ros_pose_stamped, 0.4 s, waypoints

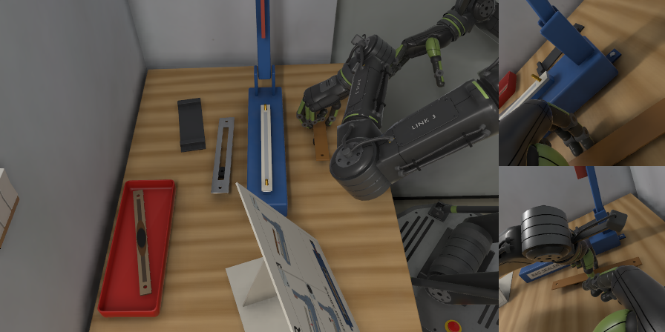R 276 77 132, -34 81 -47, 94 34 -10, 96, tips 15 -12 123, 21 106 124, 4 106 125, -13 107 122, -28 104 102. L 429 214 18, -4 8 -100, -79 -61 -2, 28, tips 15 -22 124, 24 -64 126, 7 -65 125, -10 -40 66, -21 -39 60. Base. Camera 25 915 839, 42 -47 -78, -78 -63 -5
right_pose: {position: {x: 0.2760, y: 0.0774, z: 0.1323}, orientation: {x: -0.514, y: -0.687, z: -0.257, w: 0.443}}
right_gripper: {position: 0.0960}
right_thumb: {thumb_x: 0.0150, thumb_y: -0.0120, thumb_z: 0.1231}
right_index: {index_x: 0.0211, index_y: 0.1057, index_z: 0.1242}
right_middle: {middle_x: 0.0040, middle_y: 0.1063, middle_z: 0.1253}
right_ring: {ring_x: -0.0125, ring_y: 0.1067, ring_z: 0.1216}
right_little: {little_x: -0.0281, little_y: 0.1044, little_z: 0.1022}
left_pose: {position: {x: 0.4286, y: 0.2140, z: 0.0181}, orientation: {x: -0.896, y: 0.441, z: 0.038, w: 0.028}}
left_gripper: {position: 0.0277}
left_thumb: {thumb_x: 0.0150, thumb_y: -0.0218, thumb_z: 0.1241}
left_index: {index_x: 0.0241, index_y: -0.0642, index_z: 0.1257}
left_middle: {middle_x: 0.0066, middle_y: -0.0648, middle_z: 0.1253}
left_ring: {ring_x: -0.0096, ring_y: -0.0401, ring_z: 0.0661}
left_little: {little_x: -0.0214, little_y: -0.0389, little_z: 0.0598}
base: {forward: 0.0000, left: 0.0000, turn_left: 0.000}

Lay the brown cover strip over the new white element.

right_pose: {position: {x: 0.2759, y: 0.0776, z: 0.1324}, orientation: {x: -0.514, y: -0.688, z: -0.258, w: 0.443}}
right_thumb: {thumb_x: 0.0149, thumb_y: -0.0120, thumb_z: 0.1231}
left_pose: {position: {x: 0.4286, y: 0.2144, z: 0.0301}, orientation: {x: -0.897, y: 0.441, z: 0.030, w: 0.022}}
left_gripper: {position: 0.0108}
left_thumb: {thumb_x: 0.0160, thumb_y: -0.0378, thumb_z: 0.1211}
left_index: {index_x: 0.0231, index_y: -0.0611, index_z: 0.1237}
left_middle: {middle_x: 0.0056, middle_y: -0.0568, middle_z: 0.1233}
left_ring: {ring_x: -0.0095, ring_y: -0.0401, ring_z: 0.0615}
left_little: {little_x: -0.0204, little_y: -0.0399, little_z: 0.0552}
base: {forward: -0.0001, left: -0.0001, turn_left: 0.000}
